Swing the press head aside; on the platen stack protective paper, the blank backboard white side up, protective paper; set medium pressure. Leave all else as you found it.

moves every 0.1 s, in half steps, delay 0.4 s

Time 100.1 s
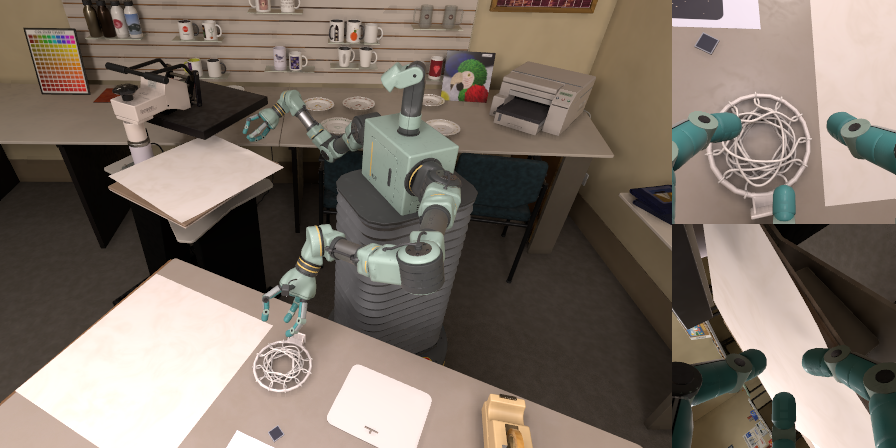C538 R412704668425553461566555448031t500477646i520512646m480512647e503715660 L473715423459581458411454498068t500542647i536479647m464479647e553649407

R464474357518494511500e459492489 L620498410513450518500
R458484345518490513500e448490484 L620498410514450516500
R456486343518488513500e438482482 L617496411514450516500
R456488341518488513500e428472480 L615496413512452516500
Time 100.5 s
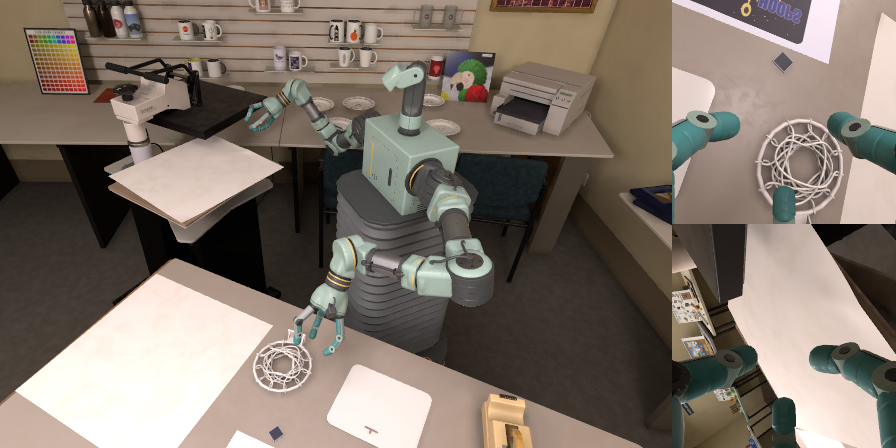C538 R417688658421556474560560447045t500469646i526515646m474515647e506709665 L495713407465581454422447467069t500542647i537478647m463479647e577652404

R454488343518488513500e419462477 L606496420512456516500
R454488345518488513500e410460467 L583498438508466511500
R455488349518488513500e401468448 L555498458507478507500
R456488353516488513500e397486423 L530498478503488505500
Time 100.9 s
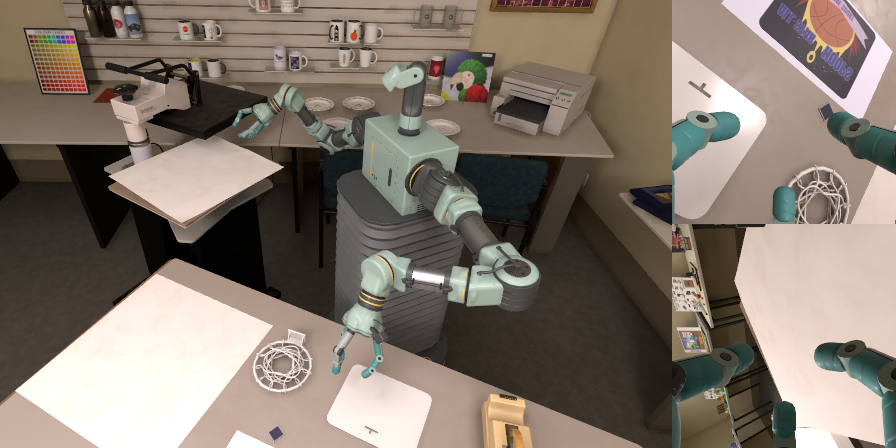C538 R409684632419554478558570457049t500467646i528516646m472517647e498707663 L516713391471582451443444441069t500542647i537478647m463479647e602657407

R459490362517490511500e400504401
R467490389513492510500
R478490420509494507500
R488494458505496505500
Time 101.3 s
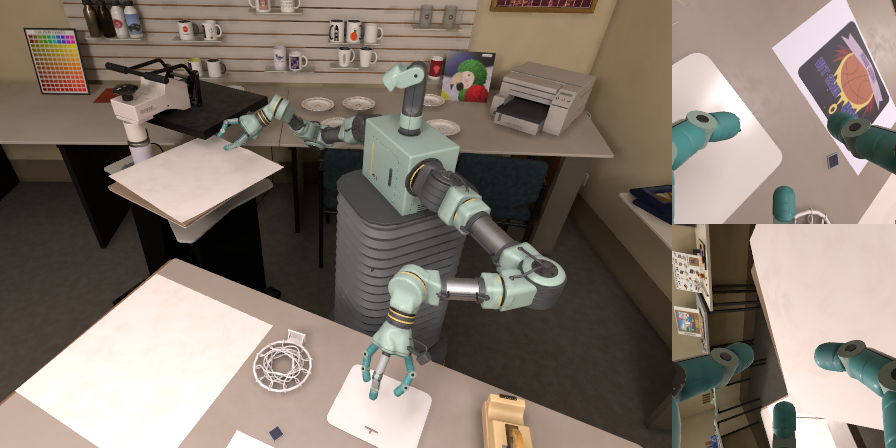C538 R401683604416550478555578470050t500467646i528516646m472517647e482700658 L532713379475583450462444426069t500542647i537478647m463479647e616662412

hold
hold
hold
R502498502
